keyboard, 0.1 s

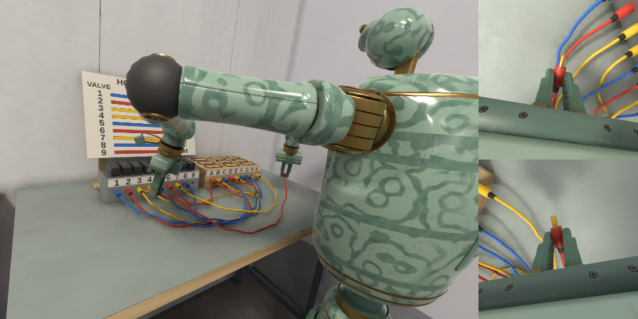R 257 280 1042, 3 96 27, 100 0 -9, 15. L -208 279 640, -26 97 3, 7 -1 100, 15. Base. Camera 378, 3 23 97, 99 -15 0

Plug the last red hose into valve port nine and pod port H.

R> a9 r1 w4 q4 x15 L> d7 r1 w18 e4 x15
